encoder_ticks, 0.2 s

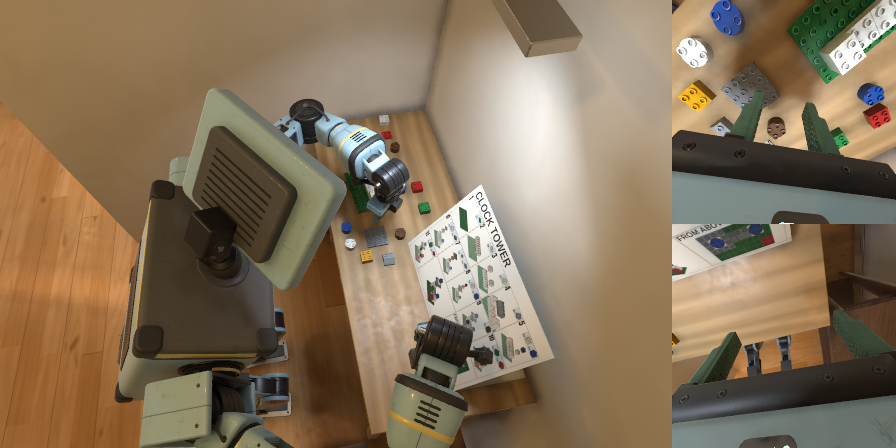R joints 135 42 -87 101 -75 101 -120, 500 -210 203, 0 0 -100, 0 -100 0, 110. L joints 113 46 -79 106 -95 103 13, 500 249 74, -1 11 -99, 72 69 7, 46. Torso joints 377. Base. Camera 315 -363 1116, 4 49 -87, 99 -13 -3
3589,2532,1058,3192,1192,3200,681,110,3328,2576,1150,3254,962,3217,2190,46,377,0,0,2048

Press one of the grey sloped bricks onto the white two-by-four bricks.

3590,2531,1058,3192,1192,3200,680,110,3336,2547,1137,3250,972,3199,2314,46,377,0,0,2048
